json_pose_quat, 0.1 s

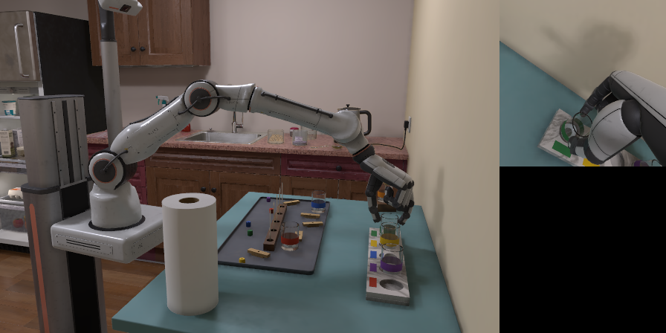R 854 240 74, 0 0 -100, 99 11 0, 29, tips 21 33 176, 21 101 178, 9 64 89, -15 61 80, -31 59 72. Base. Camera 938 -971 486, -39 89 -22, 92 40 0
{"arm": {"position": [0.854, 0.240, 0.074], "rotation": [0.002, 0.667, 0.745, 0.000], "gripper": 0.029, "thumb": [0.021, 0.033, 0.176], "index": [0.021, 0.101, 0.178], "middle": [0.009, 0.064, 0.089], "ring": [-0.015, 0.061, 0.080], "little": [-0.031, 0.059, 0.072]}, "base": [0.000, 0.000, 0.000]}

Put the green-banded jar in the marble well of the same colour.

{"arm": {"position": [0.854, 0.240, 0.075], "gripper": 0.031, "thumb": [0.021, 0.031, 0.176], "index": [0.021, 0.103, 0.178], "ring": [-0.015, 0.060, 0.080], "little": [-0.030, 0.058, 0.073]}}
